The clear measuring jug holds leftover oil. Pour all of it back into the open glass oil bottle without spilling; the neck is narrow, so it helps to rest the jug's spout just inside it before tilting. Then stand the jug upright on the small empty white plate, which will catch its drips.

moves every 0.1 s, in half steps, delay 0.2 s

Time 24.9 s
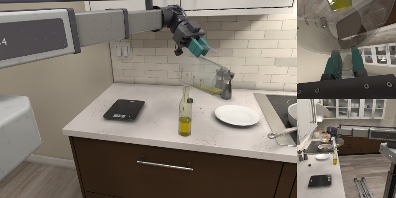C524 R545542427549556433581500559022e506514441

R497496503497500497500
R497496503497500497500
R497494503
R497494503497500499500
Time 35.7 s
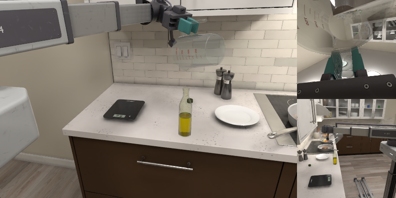C524 R538523438556528422581501559022e496509455

hold
R503510491505504503500
R506522479511508509500
R514538466519514513500
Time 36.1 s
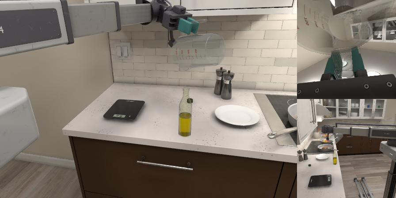C524 R538523437556528422581501559022e496509455

R521546461526518515500
R528550463528520516500
R531550467528520516500
R533548472530522513500
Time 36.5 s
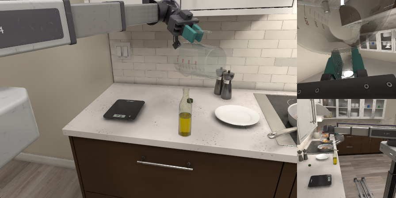C524 R541531431545544422587500550022e503509450

R532544477529524511500
R535542480531524511500
R537540484531522511500
R536538488530524509500
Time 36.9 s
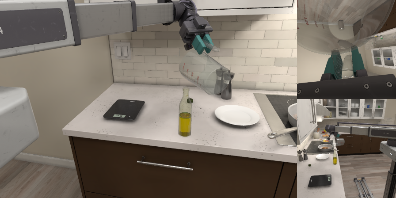C524 R548540425528563428593500536022e516509443

R535534491530524507500
R536532494532524506500
R535530499531524504500
R533528504530524503500
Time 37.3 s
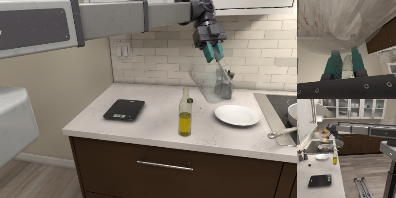C524 R555548423512579440598500520022e529509436

R532526508530524503500
R534524512532524500500
R535520516532524500500
R534518520531524498500
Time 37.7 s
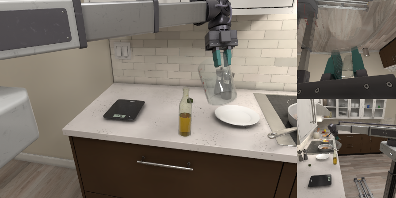C524 R562553424501590457600500503022e540509430

R533514525530524496500
R531512530532524494500
R532510532532524494500
R533506537531524492500
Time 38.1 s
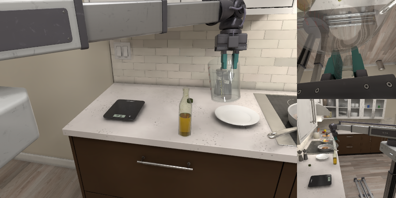C524 R569557428497597477599499485022e549509425

R535504541530524490500
R534500546532522489500
R535496547532522487500
R536494551531522485500
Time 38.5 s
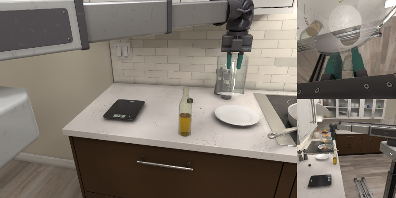C524 R575558435500600496595499470022e554509423

R537490555531520485500
R535488556530518484500
R535484554530518484500
R530482547528516482500
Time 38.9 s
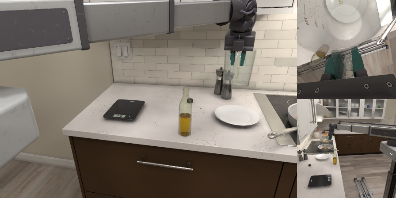C524 R583557447511597520589499454022e556509423

R526482540524512484500
R518486528517506488500
R511488520514504491500
R506492511
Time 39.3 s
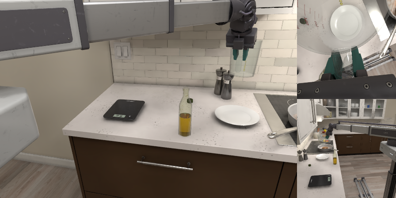C524 R589553456524591535583499445022e556509425

hold
hold
hold
hold
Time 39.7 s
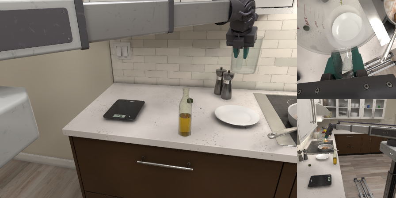C524 R590552458527588538583499444022e556509425

hold
hold
R500500500502500499500
hold
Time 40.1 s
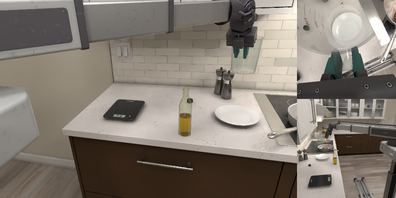C524 R590552458527588538583499444022e556509425

hold
hold
hold
hold
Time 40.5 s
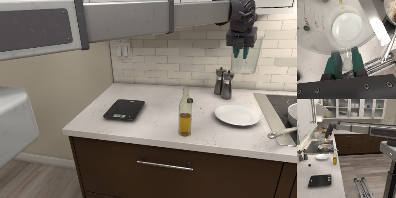C524 R590553458527588539583499444022e556509425

hold
hold
hold
hold
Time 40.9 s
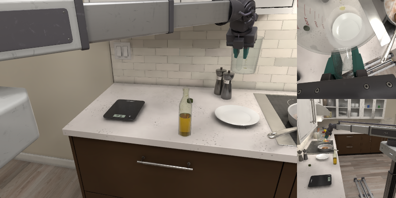C524 R590553458527588539583499444022e556509425

hold
hold
hold
hold
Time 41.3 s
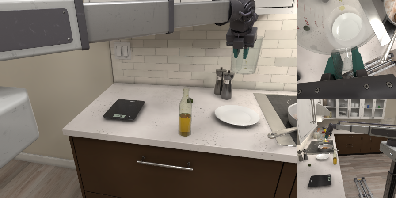C524 R590553458527588539583499444022e556509425

hold
R500506500e498508501
R500518500e498518501
R500530500e498532501
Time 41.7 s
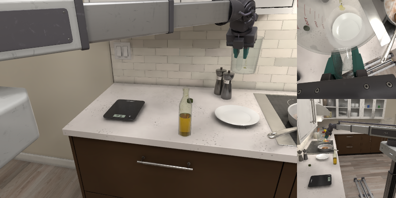C524 R590553458527588539583499444022e556509425

R500540500e498540501
R498550501e501546502
R497558499e501548504
R499560498e501548504
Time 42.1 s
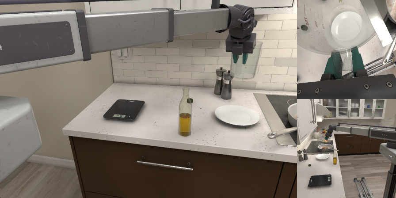C524 R590559458527588539583499444022e556515425

R500560500e503548503
R500556500e501548502
R500558500e501548502
R500558500e500548500
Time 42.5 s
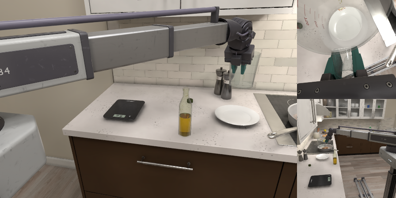C524 R590570458526589537583499444022e557525425

R500556500e500548500
R500556500e500548500
R500556500e500548500
R500558500e501548502
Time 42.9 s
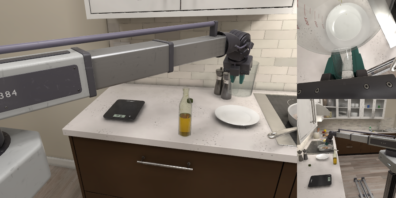C524 R590580458526589537583499444022e557535426

R500558500e500548500
R500558500e500548500
R500558500e500548500
R500556500e500548500
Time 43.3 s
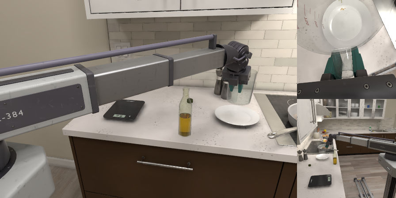C524 R590588458526589537583499444022e557545426

R500556500e497546499
R499556498e497548499
R499554498e497548499
R500548500e497548497
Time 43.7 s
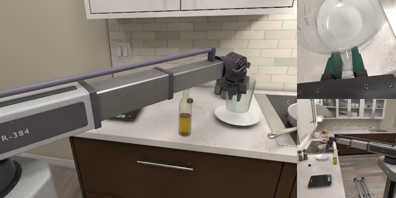C524 R590599458526589537583499444022e557555426

R500538500e497542497
R500526500e497528497
Re498512501
hold
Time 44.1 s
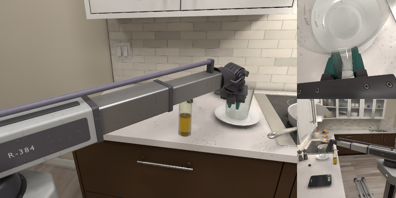C524 R590608458527588539583499444022e556564425

hold
hold
hold
hold
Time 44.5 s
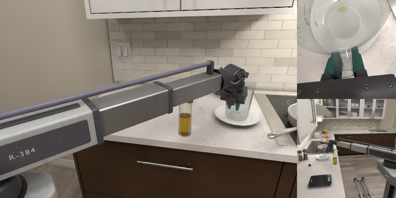C524 R590609458527588539583499444022e556566425

R500500500500500500524
hold
hold
hold
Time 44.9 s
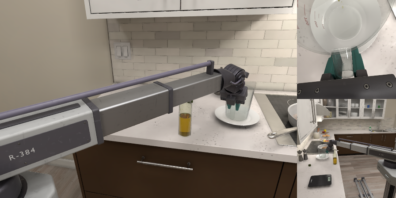C524 R590609458527588538583499444022e556566425

hold
hold
hold
hold
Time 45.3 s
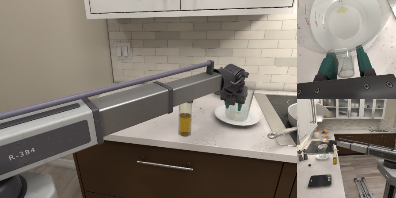C524 R590609458527588538583499444043e556566425

R499500498500500500514
R491500486
R480500473
R465500453
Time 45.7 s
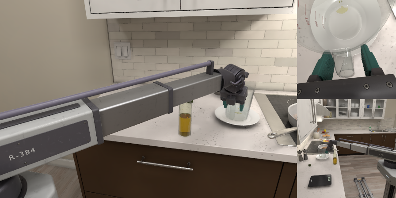C524 R590609458527588539583499444055e556566425

R457500440
R460500442
R469500458
R484502476
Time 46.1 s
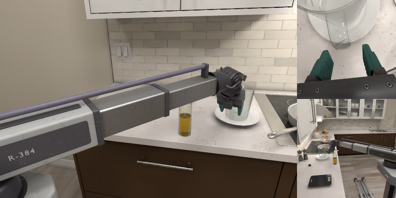C524 R583609448527588539583499444060e550566417

hold
hold
hold
hold
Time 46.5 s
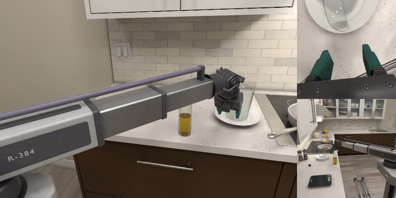C524 R580609443527588539583499444060e546566411

hold
hold
hold
hold
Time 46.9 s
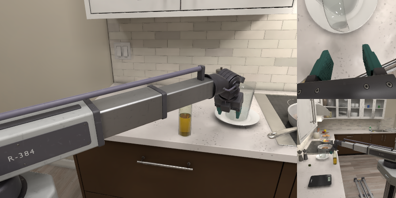C524 R580609443527588538583499444060e546566411

hold
hold
hold
hold
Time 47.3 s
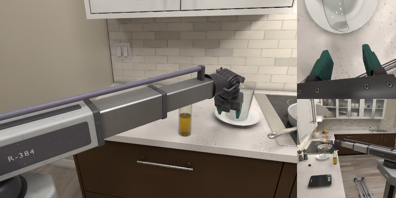C524 R580609443527588538583499444060e546566411

hold
hold
hold
hold
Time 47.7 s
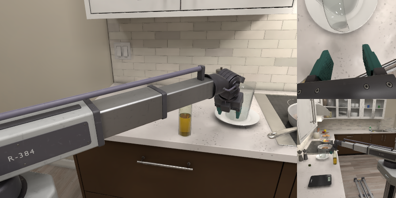C524 R580609443527588538583499444060e546566411

hold
hold
hold
hold
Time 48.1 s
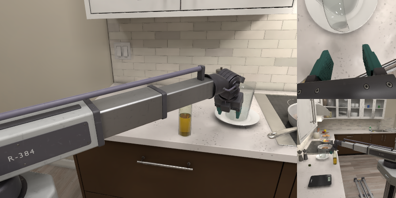C524 R580609443527588538583499444060e546566411

done
